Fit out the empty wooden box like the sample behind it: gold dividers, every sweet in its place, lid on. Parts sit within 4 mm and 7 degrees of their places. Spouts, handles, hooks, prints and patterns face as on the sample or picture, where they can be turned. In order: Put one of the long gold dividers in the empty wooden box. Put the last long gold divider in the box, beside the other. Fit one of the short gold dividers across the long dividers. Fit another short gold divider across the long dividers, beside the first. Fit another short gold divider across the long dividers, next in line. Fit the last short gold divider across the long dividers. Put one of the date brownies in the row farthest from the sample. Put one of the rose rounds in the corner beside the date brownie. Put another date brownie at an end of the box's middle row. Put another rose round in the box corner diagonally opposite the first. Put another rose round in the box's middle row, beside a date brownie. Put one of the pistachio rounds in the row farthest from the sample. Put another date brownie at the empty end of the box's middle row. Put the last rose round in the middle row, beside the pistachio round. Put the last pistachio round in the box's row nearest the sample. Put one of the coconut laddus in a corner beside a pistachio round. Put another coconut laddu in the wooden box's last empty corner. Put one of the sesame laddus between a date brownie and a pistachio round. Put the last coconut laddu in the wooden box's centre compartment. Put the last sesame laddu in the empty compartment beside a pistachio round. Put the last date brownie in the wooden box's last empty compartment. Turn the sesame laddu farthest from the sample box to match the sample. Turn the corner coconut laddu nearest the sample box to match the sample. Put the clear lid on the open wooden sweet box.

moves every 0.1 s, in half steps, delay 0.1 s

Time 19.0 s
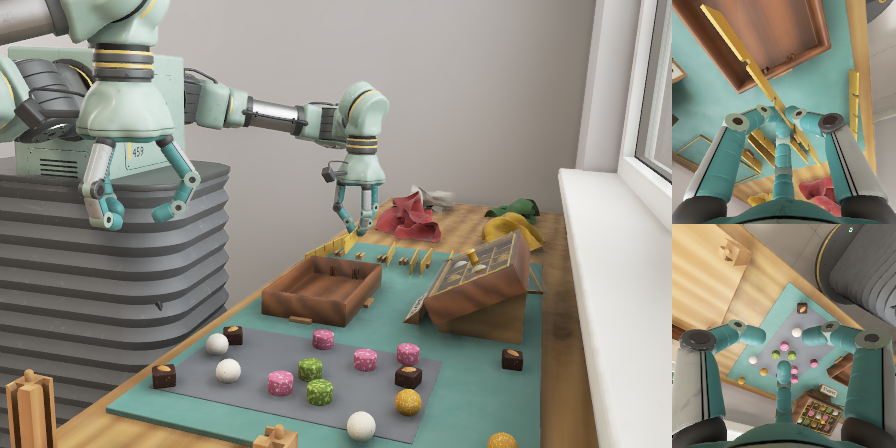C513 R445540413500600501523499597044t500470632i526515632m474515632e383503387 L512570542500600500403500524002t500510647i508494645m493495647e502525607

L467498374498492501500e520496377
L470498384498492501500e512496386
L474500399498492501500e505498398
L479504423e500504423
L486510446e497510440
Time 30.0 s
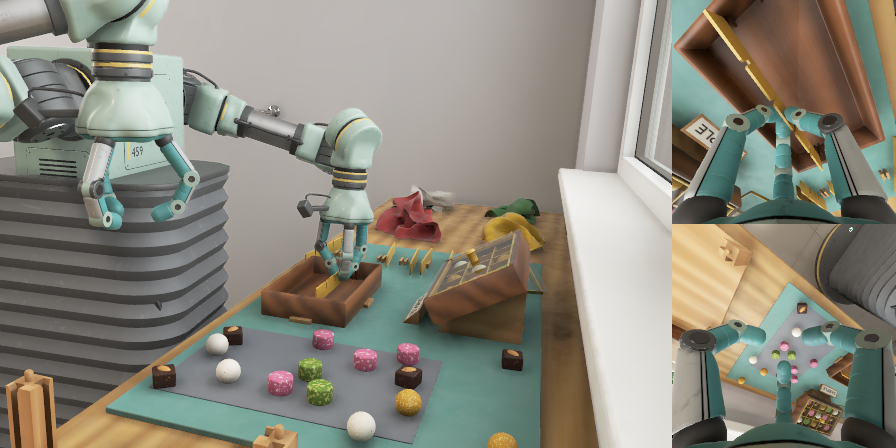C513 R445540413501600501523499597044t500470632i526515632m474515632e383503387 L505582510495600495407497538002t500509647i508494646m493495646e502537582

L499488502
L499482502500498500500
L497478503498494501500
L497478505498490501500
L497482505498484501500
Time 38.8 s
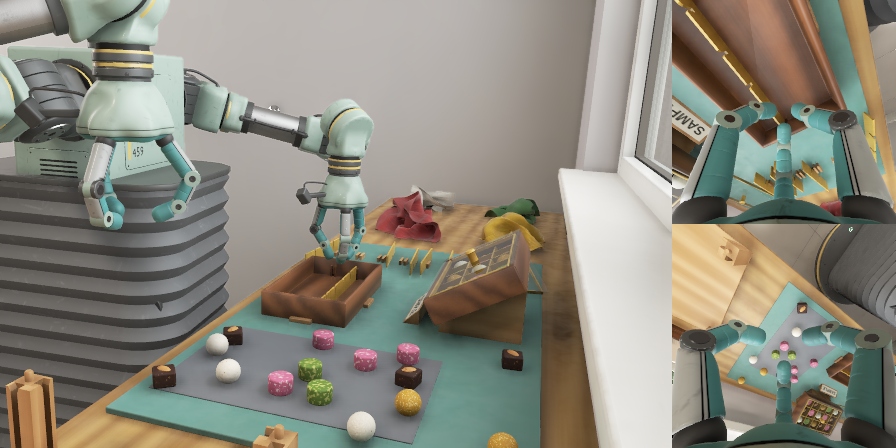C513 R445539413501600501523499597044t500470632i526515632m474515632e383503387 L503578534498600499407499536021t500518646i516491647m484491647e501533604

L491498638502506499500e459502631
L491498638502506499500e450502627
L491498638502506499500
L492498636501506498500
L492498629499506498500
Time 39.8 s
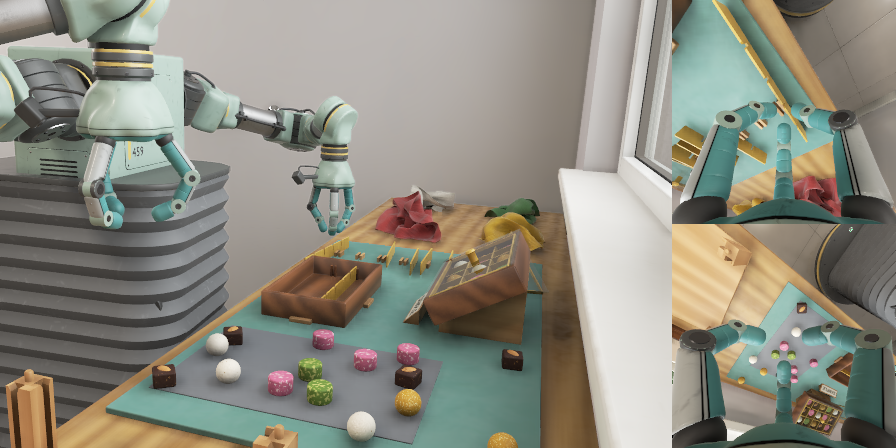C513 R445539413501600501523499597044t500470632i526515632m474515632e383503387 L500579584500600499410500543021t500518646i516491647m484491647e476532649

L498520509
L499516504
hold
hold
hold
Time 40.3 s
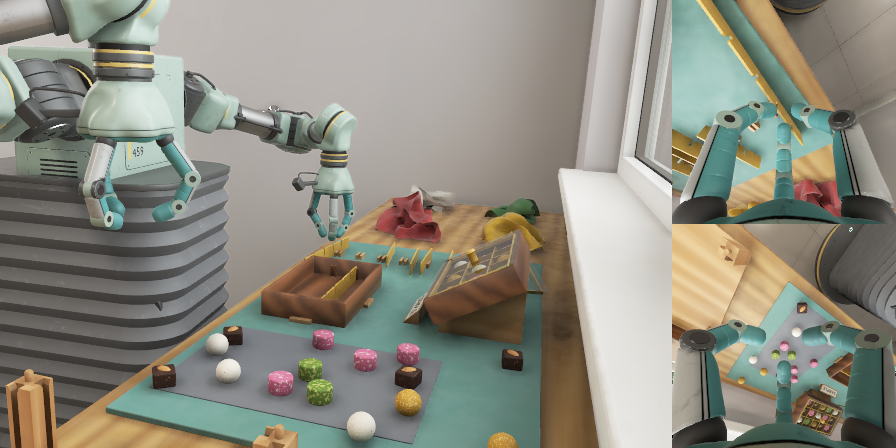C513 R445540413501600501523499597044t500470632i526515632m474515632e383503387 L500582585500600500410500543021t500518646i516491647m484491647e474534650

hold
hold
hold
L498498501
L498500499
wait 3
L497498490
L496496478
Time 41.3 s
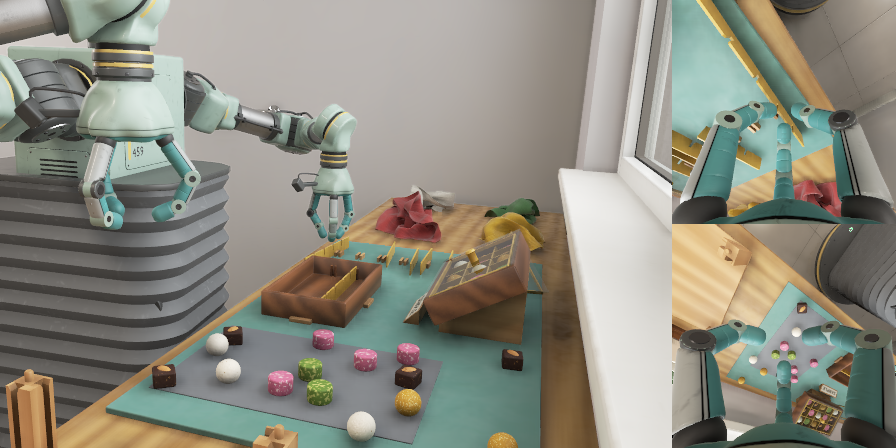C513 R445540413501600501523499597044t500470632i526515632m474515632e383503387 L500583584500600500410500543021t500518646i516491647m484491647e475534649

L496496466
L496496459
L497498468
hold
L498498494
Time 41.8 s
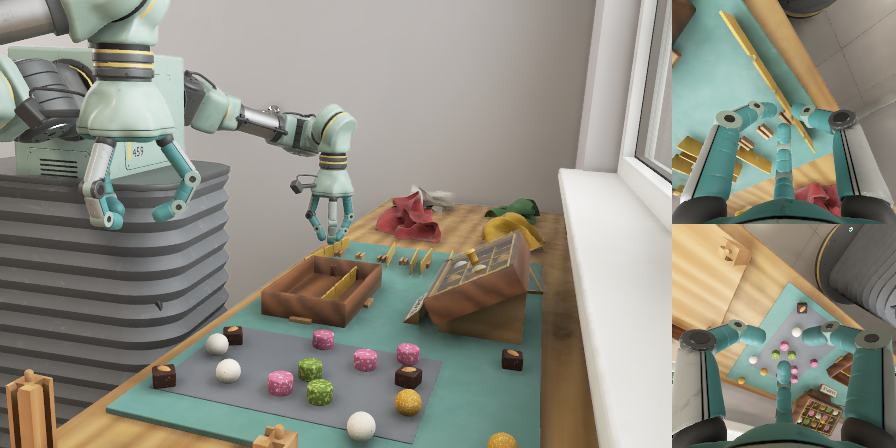C513 R445540413501600501523499597044t500470632i526515632m474515632e383503387 L499583577500600500410500543021t500518646i516491647m484491647e480535644

hold
L498500501
hold
hold
hold
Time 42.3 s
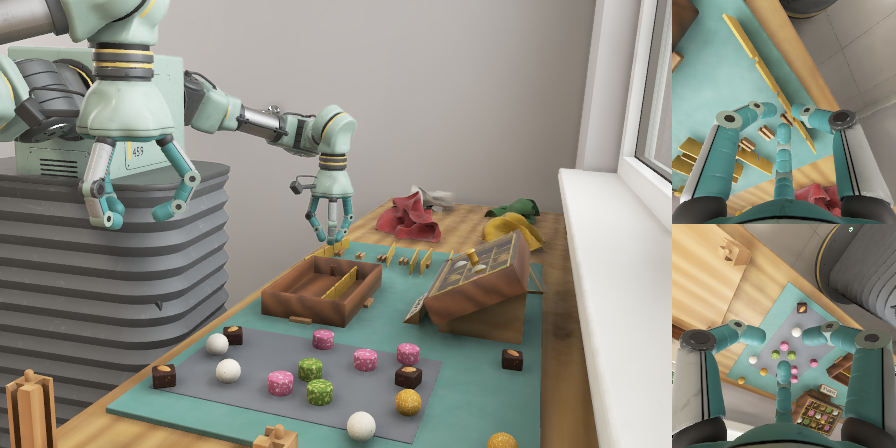C513 R445540413501600501523499597044t500470632i526515632m474515632e383503387 L499583577500600500410500543021t500518646i516491647m484491647e480535644

hold
L499502502
L501508502
L501514502
L499518502
L498518501
L498516501
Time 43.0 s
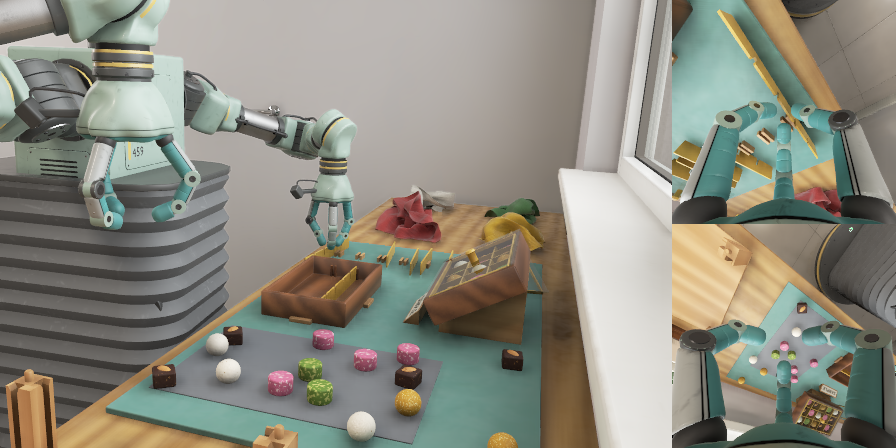C513 R445540413501600501523499597044t500470632i526515632m474515632e383503387 L500586577500600500410500543021t500518646i516491647m484491647e479537644

L498512501
L499510502
L499506502
hold
hold
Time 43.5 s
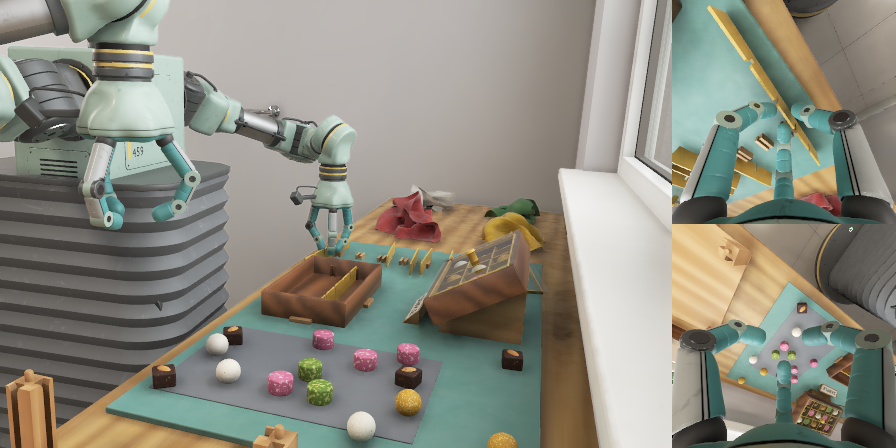C513 R445540413501600501523499597044t500470632i526515632m474515632e383503387 L500588577500600500410500543021t500518646i516491647m484491647e478539644

L498498501t500496500i497502500m504502500
Li496503500
Lt500495500m504502500
Lt500495500i496503500m505503500
Lt500496500i495502500
Lt500495500i495502500m505503500
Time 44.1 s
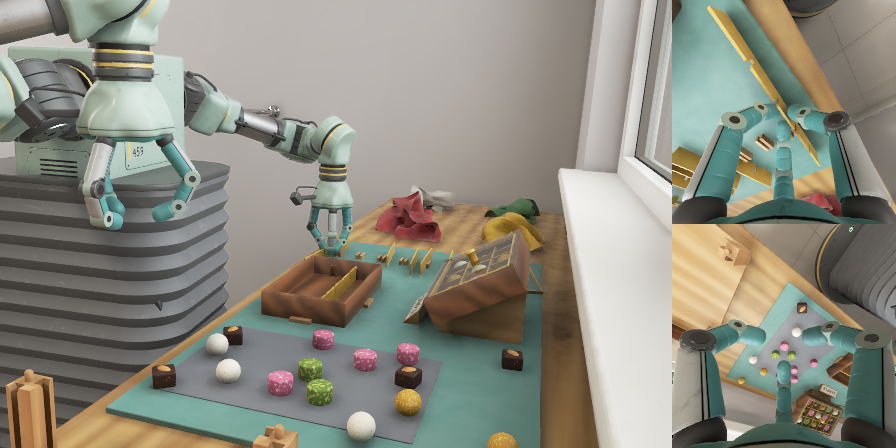C513 R445540413501600501523499597044t500470632i526515632m474515632e383503387 L500589577500600500410500543009t500512646i511494647m489494647e478539644

Lt500501500i495503500m505503500
Lt500501500i499501500m506503500
Lt500497499i497502498m503502498
Lt500493497i494504495m506504495
L498496501t500492497i493504496m506504495
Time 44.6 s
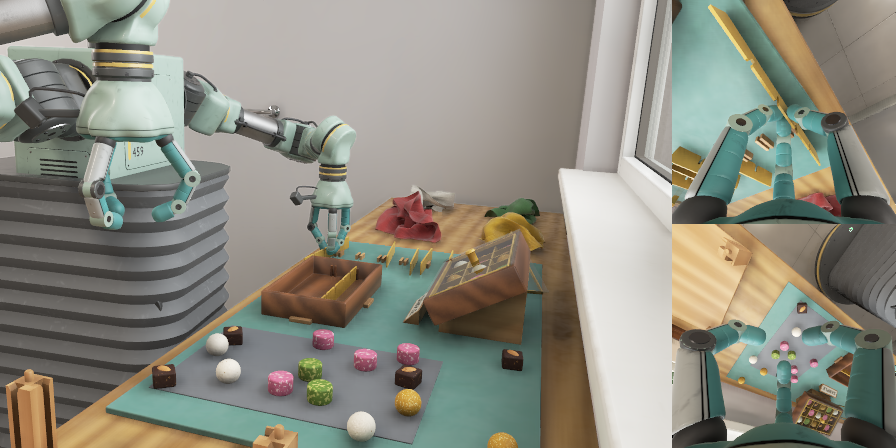C513 R445540413501600501523499597044t500470632i526515632m474515632e383503387 L500588577500600500410500543004t500512647i508495647m493496647e478539644

L498486501e502500499
L498472501e506490498
L498448492e518476491
L496430480e532454482
L493432456e547456461
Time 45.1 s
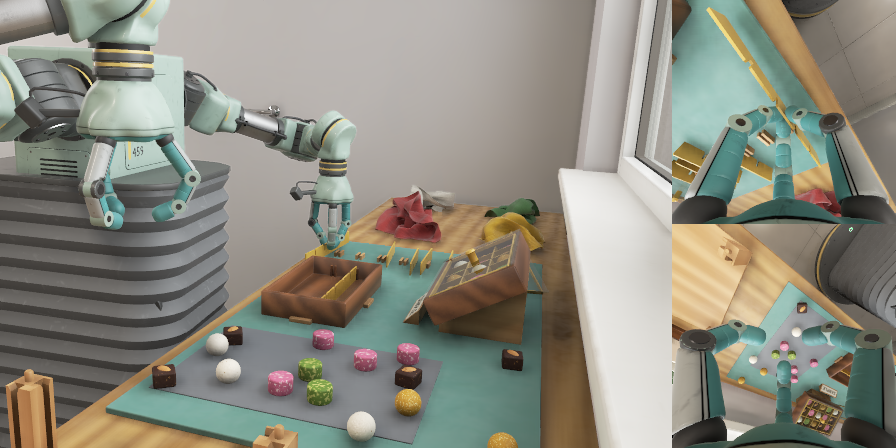C513 R445540413501600501523499597044t500470632i526515632m474515632e383503387 L499583577500600500410500543002t500510647i507495646m493495646e481535642

L493446433e556466442
L490468409498502501500e562486413
L489484391
L486494381500502500500
L485498377500502500500
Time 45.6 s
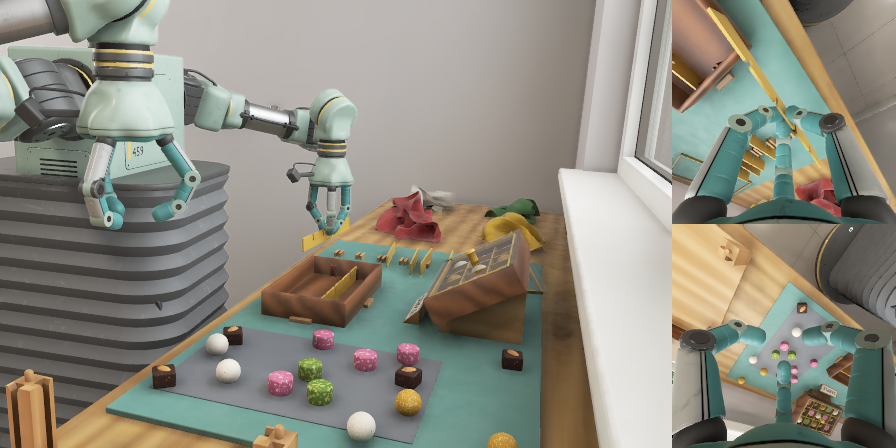C513 R445540413500600501523499597044t500470632i526515632m474515632e383503387 L498574559500600500410500544002t500510647i507495646m493495646e494530625

L485498377e548500373
L485498377e538506374
L485498377498502501500e529506371
L486498381e521500373
L485496394e513502388
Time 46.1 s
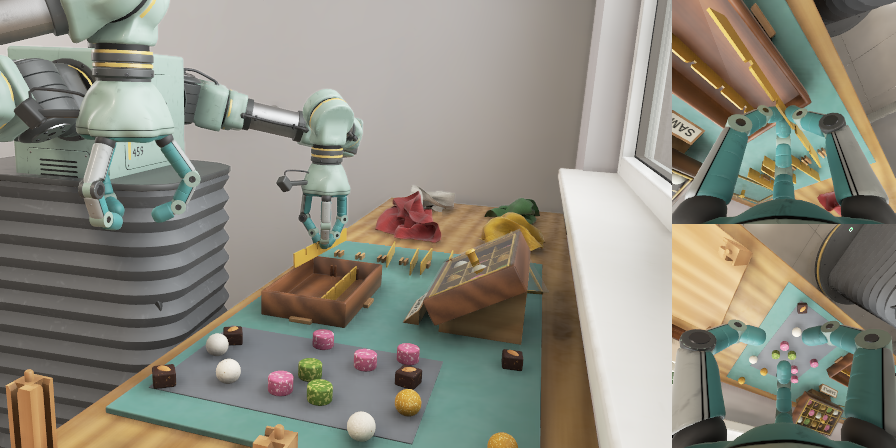C513 R445540413501600501523499597044t500470632i526515632m474515632e383503387 L496575531500600500411500545002t500510647i507495646m493495646e503529597

L488498410499502498500e506504407
L490496432
L494496452
L496498474
L497500490498502501500
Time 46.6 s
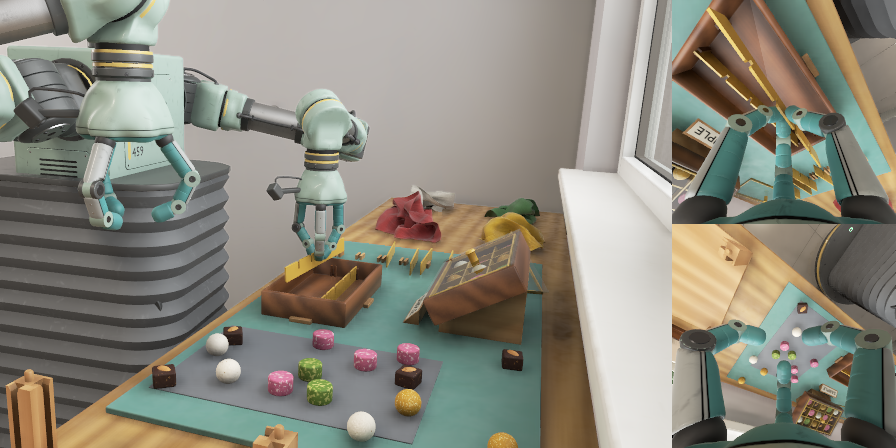C513 R445540413501600501523499597044t500470632i526515632m474515632e383503387 L494574515500600500411500546002t500510647i507495646m493495646e504529583

L498504499m505503497
L499508502
L499508502
L499506502m506505496
hold
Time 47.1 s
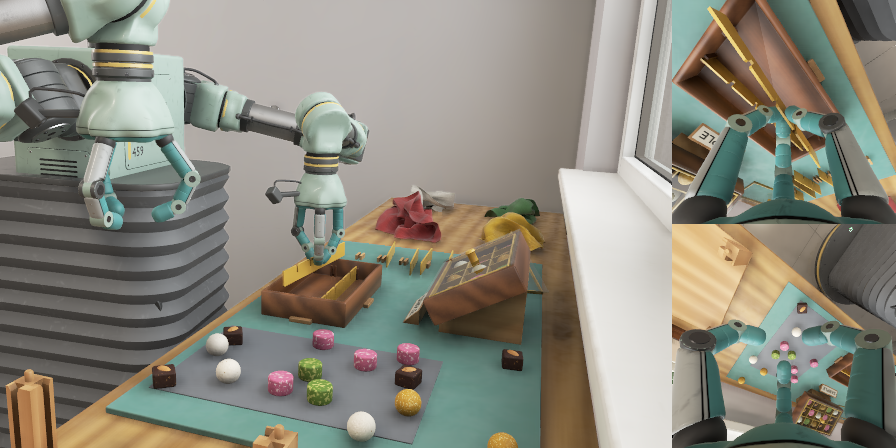C513 R445540413501600501523499597044t500470632i526515632m474515632e383503387 L494576513500600500412500547002t500510647i507495646m493495646e504531582

hold
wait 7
L499498504
hold
hold
hold
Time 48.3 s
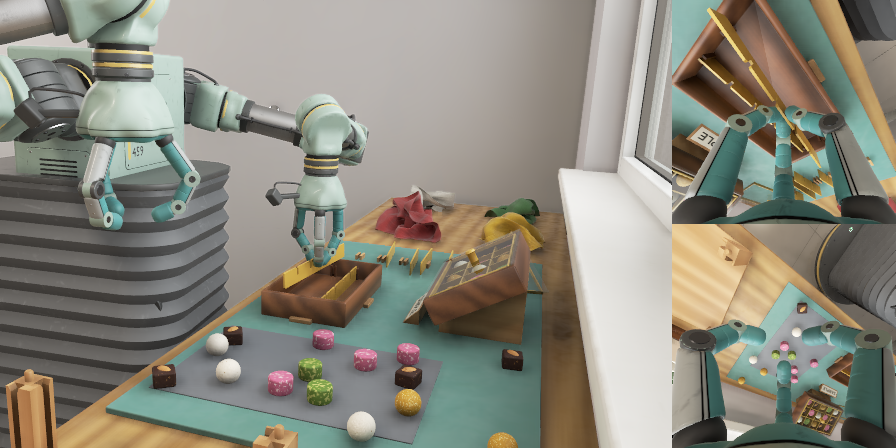C513 R445540413501600501523499597044t500470632i526515632m474515632e383503387 L494577513500600500412500547002t500510647i507495646m493495646e504531582

L497498503502500506500
L497502503501500512500
L498506501501500512500
L499510502
L499510502502492501500
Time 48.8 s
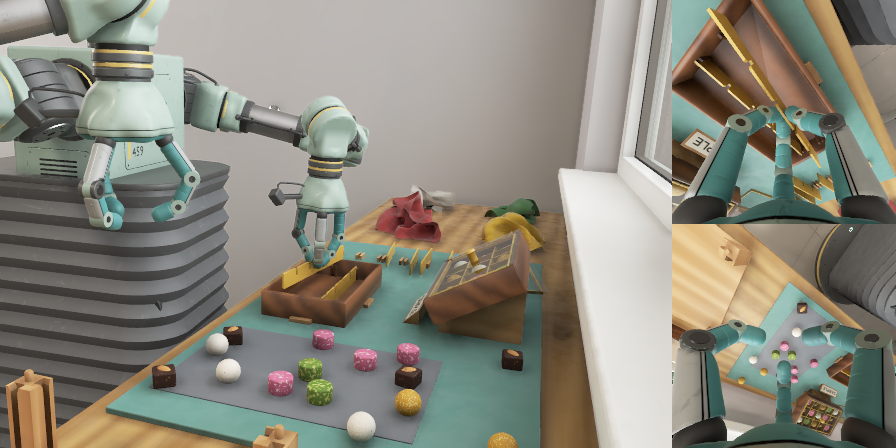C513 R445540413501600501523499597044t500470632i526515632m474515632e383503387 L494578513494600501412494547002t500510647i507495646m493495646e504532582

L499508502502484499500e498508494
L499506502503478497500e499506496
L499508502503478497500
L501506502503484497500
L502504501502490499500
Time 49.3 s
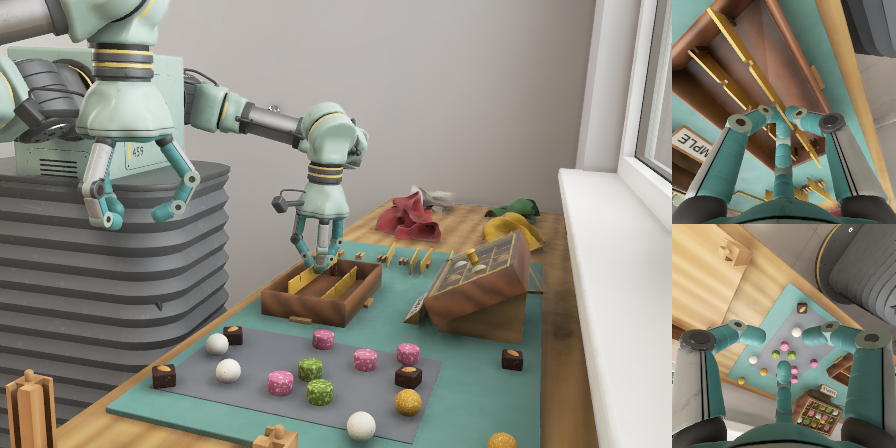C513 R445540413501600501523499597044t500470632i526515632m474515632e383503387 L494580514495600502406494534002t500510647i507495646m493495646e504533581

L501502502
L497500503
L493500504
L493500504
L497502503
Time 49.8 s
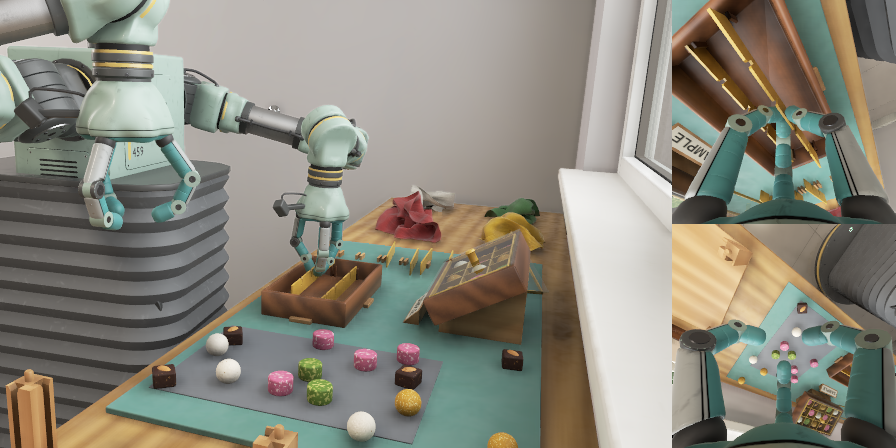C513 R445540413501600501523499597044t500470632i526515632m474515632e383503387 L494581514495600503406494532002t500510647i507495646m493495646e504533581

L500502500498500501500m506504497
L502502499
L502500499
L500500500498500501500
L497500503
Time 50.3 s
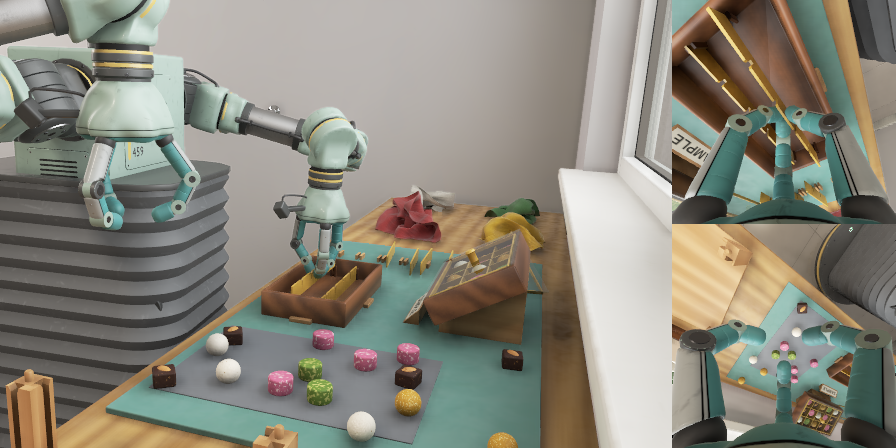C513 R445540413501600501523499597044t500470632i526515632m474515632e383503387 L494582513494600502406494532002t500510647i507495646m493495647e503534581

L495500504
L495500504
L499502502498500501500
L501502504
hold
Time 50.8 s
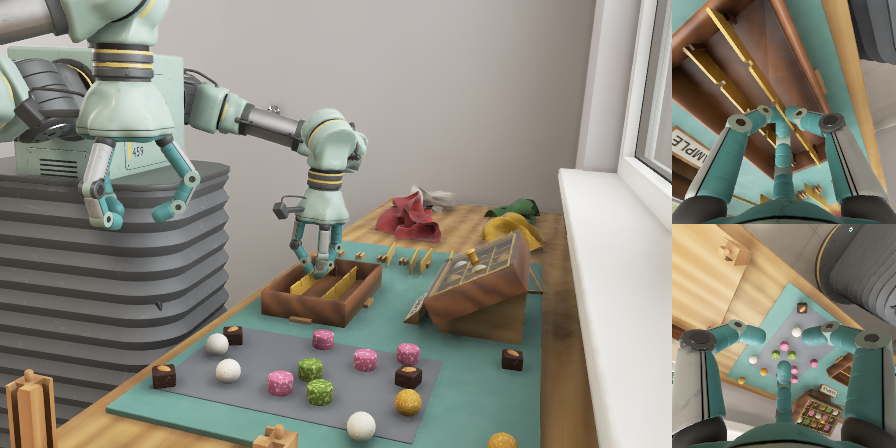C513 R445540413501600501523499597044t500470632i526515632m474515632e383503387 L494583513494600501406494533002t500510647i507495646m493495647e503535582

L501498502498500501500
hold
hold
L499498502
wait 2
L497488505494500500500
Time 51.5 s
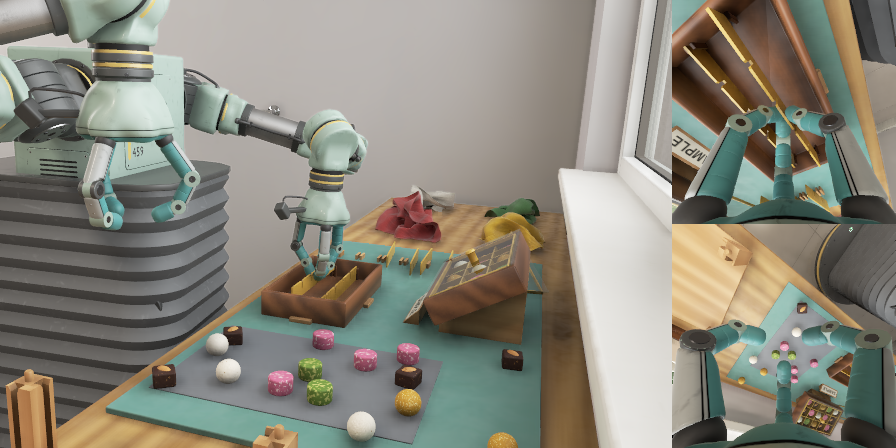C513 R445540413501600501523499597044t500470632i526515632m474515632e383503387 L494583513494600500406494533002t500510647i507495646m493495647e503536583

L498480507488502501500
L498480507
L497486503494504500500
L498494501499504498500
L498496499504504499500
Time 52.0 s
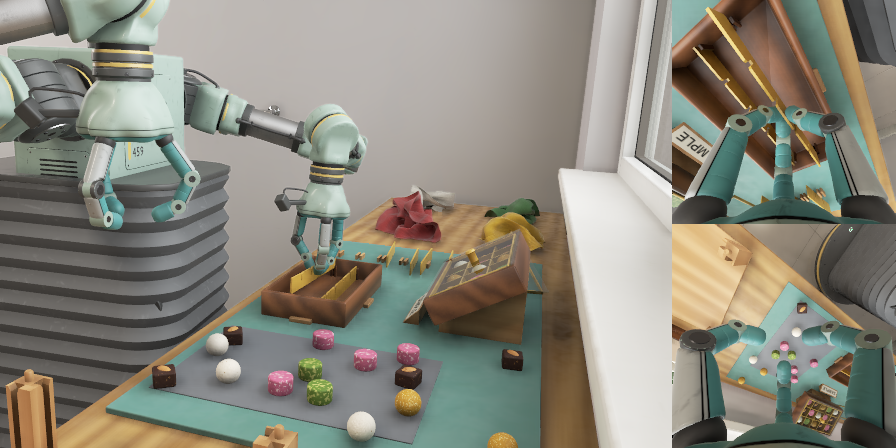C513 R445540413501600501523499597044t500470632i526515632m474515632e383503387 L494580514493600495406495534002t500510647i507495646m493495647e503536585

L500500500504502499500
L502502501504500499500
L501502504
L497500505
L493500504
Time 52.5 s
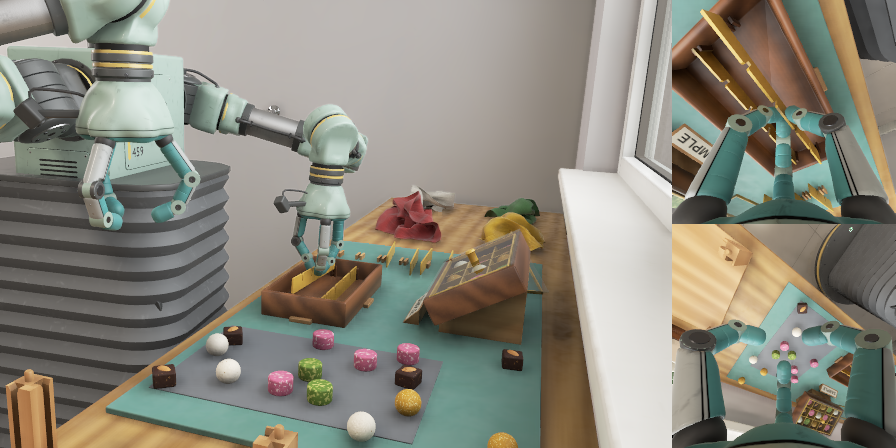C513 R445540413501600501523499597044t500470632i526515632m474515632e383503387 L494581514494600497406495535002t500510647i507495646m493495647e503535584

hold
L496502501
L500502500498500501500
L502502499
L504500499
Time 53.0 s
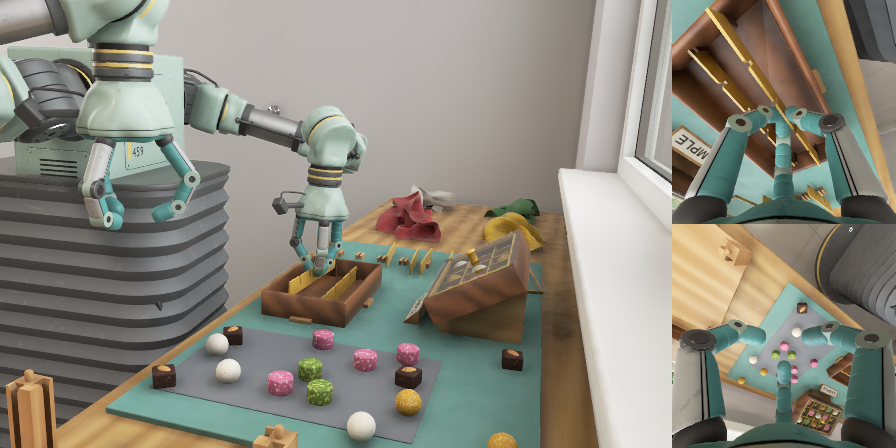C513 R445540413501600501523499597044t500470632i526515632m474515632e383503387 L494581514494600497407495535002t500510647i507495646m493495647e503536584

L500500500498500501500
L496500501
L495500504
L495500504498500501500
L497502503
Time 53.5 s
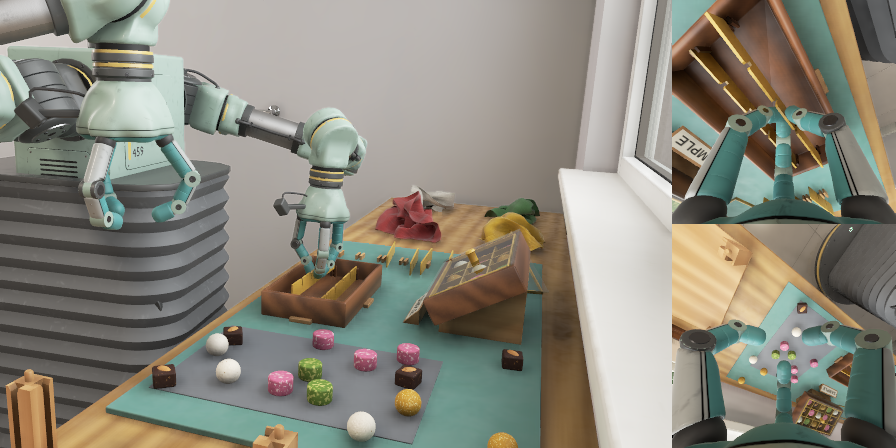C513 R445540413501600501523499597044t500470632i526515632m474515632e383503387 L494582514493600496407495535002t500510647i507495646m493495647e503537585

L499502502496500501500
hold
L501498502i495505497m507504496
hold
hold
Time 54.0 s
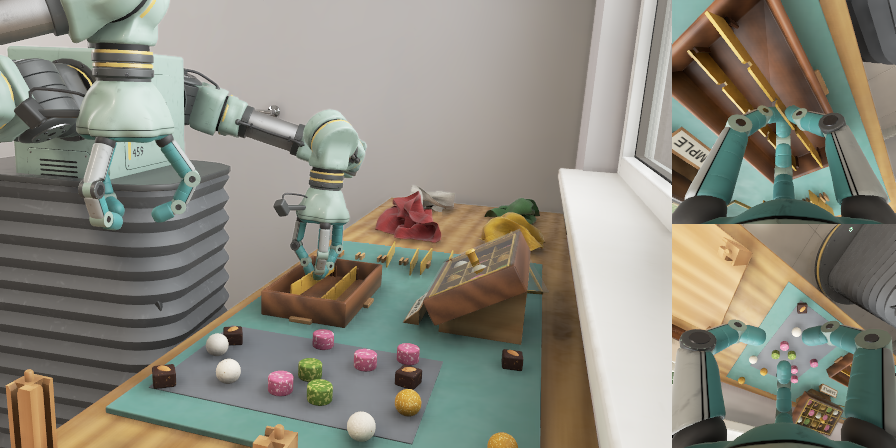C513 R445540413501600501523499597044t500470632i526515632m474515632e383503387 L494583514493600494407495535002t500510647i507495647m493495647e502538586

L499498502
Le497510497
hold
hold
hold
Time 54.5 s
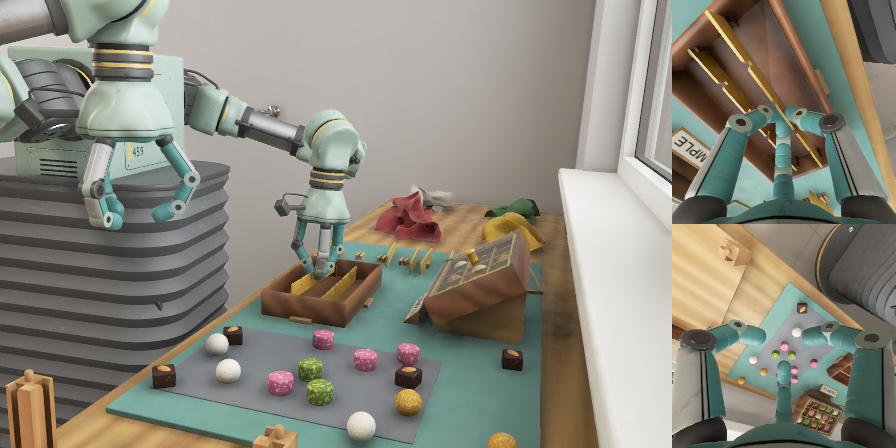C513 R445540413501600501523499597044t500470632i526515632m474515632e383503387 L494583514493600494407495535002t500510647i507495647m494495647e502539586

L499504502
L499510502
L499516502
L499516502
L498512501
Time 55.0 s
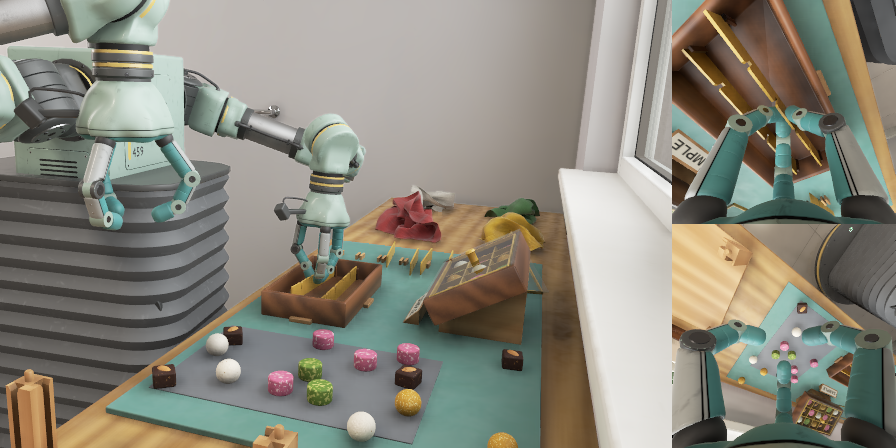C513 R445540413501600501523499597044t500470632i526515632m474515632e383503387 L494585514493600494407495535002t500510647i507495647m494495647e501541586

L498508501t500496498i496504497m505503497
Lt500499499i499501499m502501499
L499500502t500501500i501500500m499500500
Lt500502500i502499500m498499500
Lt500503500i503498500m497498500
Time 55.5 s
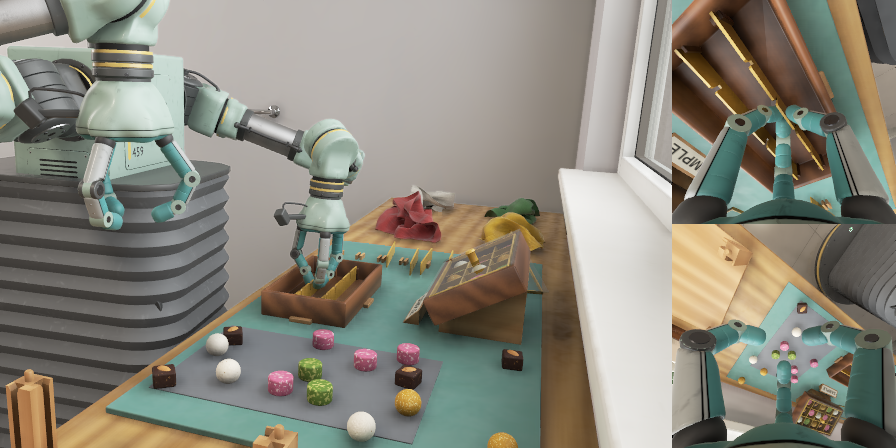C513 R445540413501600501523499597044t500470632i526515632m474515632e383503387 L494587514493600494407495535005t500512647i508494647m493495647e501542586

Lt500504500i504498500m496498500
Lt500503500m496498500
Lt500501500m497499500
L499496502i502499500m497499500
L500486506i502500500
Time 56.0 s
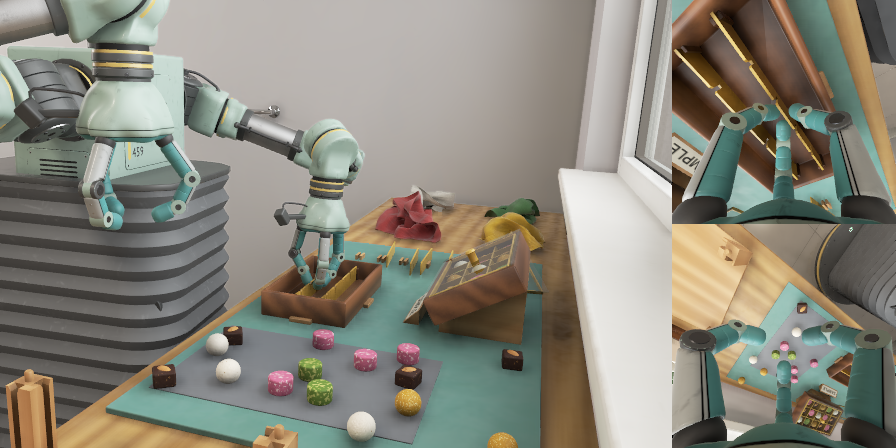C513 R445540413501600501523499597044t500470632i526515632m474515632e383503387 L494587514493600494407495535013t500515647i512492647m488492647e501542586

L497474511
L495458526501498498500
L491452547501498496500
L486460573500496494500e505466561
L481478591500496494500e497482582
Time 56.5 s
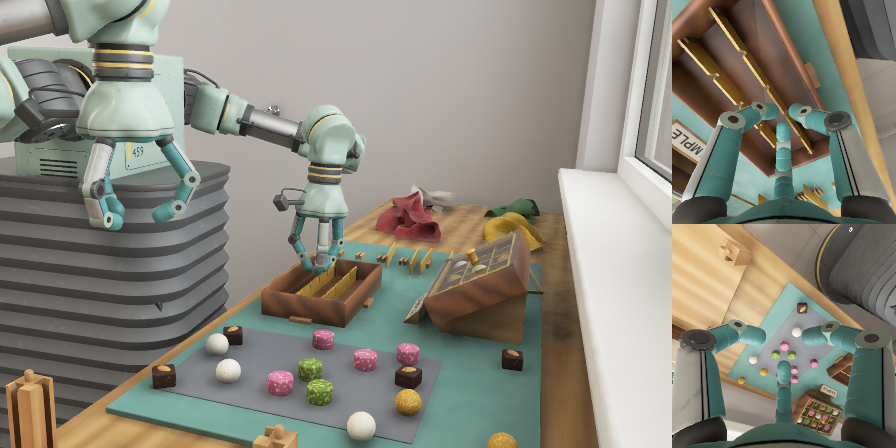C513 R445540413501600501523499597044t500470632i526515632m474515632e383503387 L493579520495600495406498534015t500515647i513492647m487492647e503535592

L482490603500496494500e488494593
L490496607500496494500e481496597
L503498603502496493500e476498597
L519498599502496493500e471498594
L539498591502496491500e468502589
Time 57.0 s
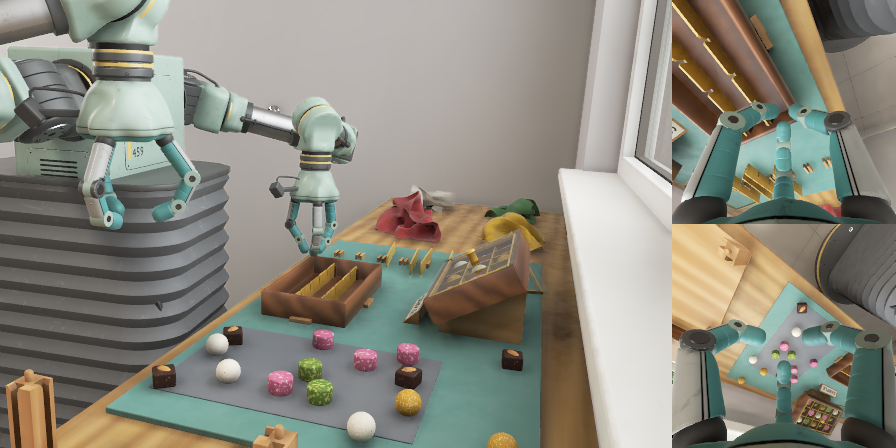C513 R445540413501600501523499597044t500470632i526515632m474515632e383503387 L492578542501600495405502531015t500515647i513492647m487492647e498534614

L558498583502496491500e466504583
L578498573502496491500e469504565
L596498565502494491500e473508550
L615498556500494492500e480512531
L629500549500494492500e487516514
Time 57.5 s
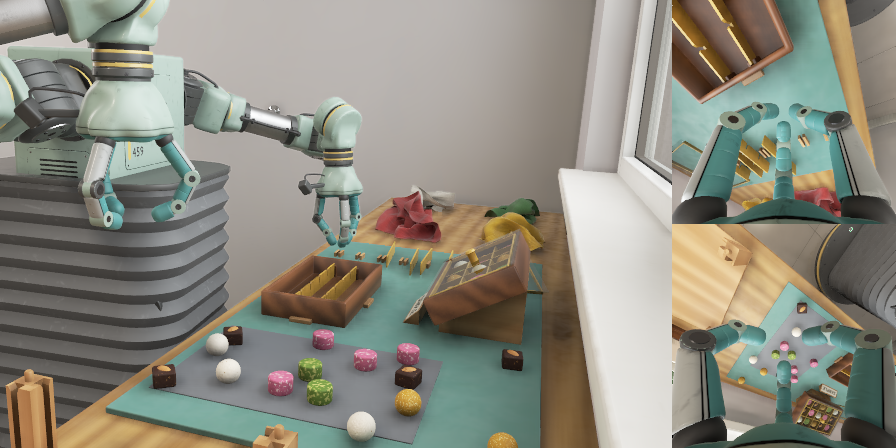C513 R445540413501600501523499597044t500470632i526515632m474515632e383503387 L510578558507600496404508528015t500515647i513492647m487492647e491535628

L640498542500496492500e498516494
L640498538502496491500e508514477
L626498530e513512467
L600498522500498494500e513514465
L567498514500498494500
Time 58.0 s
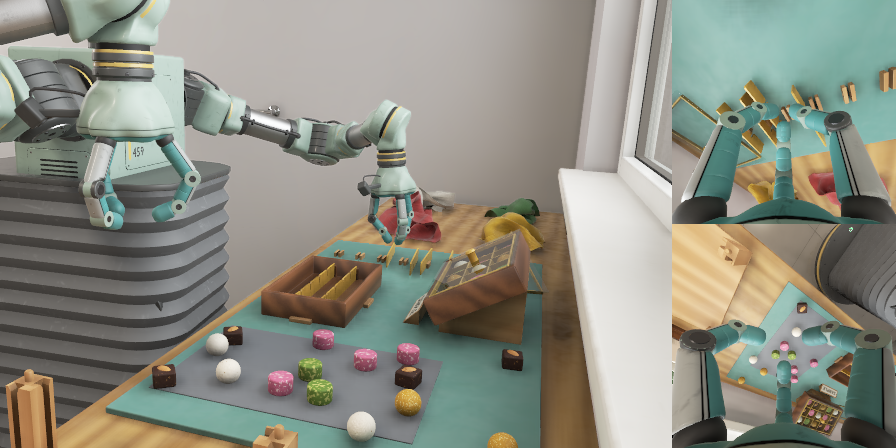C513 R445540413501600501523499597044t500470632i526515632m474515632e383503387 L538578566511599496404512525015t500515647i513492647m487492647e492537624

L540498507
L518502503
L506508500
L502514499
L502516499
